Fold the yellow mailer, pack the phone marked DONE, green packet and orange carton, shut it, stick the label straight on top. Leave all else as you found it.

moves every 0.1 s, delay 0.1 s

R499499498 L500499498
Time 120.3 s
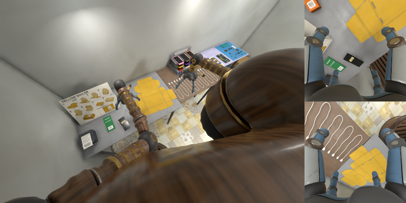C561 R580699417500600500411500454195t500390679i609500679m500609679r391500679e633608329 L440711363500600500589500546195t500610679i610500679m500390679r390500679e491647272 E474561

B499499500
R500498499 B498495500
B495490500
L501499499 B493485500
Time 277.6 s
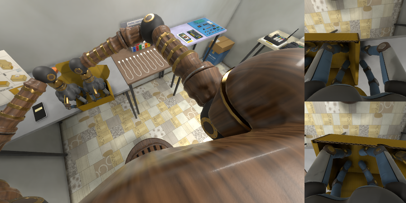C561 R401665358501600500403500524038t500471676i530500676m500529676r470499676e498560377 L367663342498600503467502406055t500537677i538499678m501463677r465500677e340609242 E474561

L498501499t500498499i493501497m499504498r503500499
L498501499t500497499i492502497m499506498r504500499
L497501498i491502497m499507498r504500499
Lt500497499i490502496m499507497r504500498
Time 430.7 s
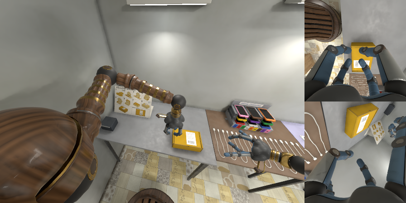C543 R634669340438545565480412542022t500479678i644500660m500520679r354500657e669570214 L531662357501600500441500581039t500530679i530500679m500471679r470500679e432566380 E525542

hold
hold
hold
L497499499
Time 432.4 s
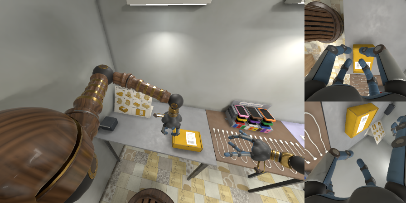C543 R634669341439545565480412542022t500479678i644500660m500520679r354500657e669570214 L528661356500600500441500581039t500530679i530500679m500471679r470500679e430565379 E525542

done
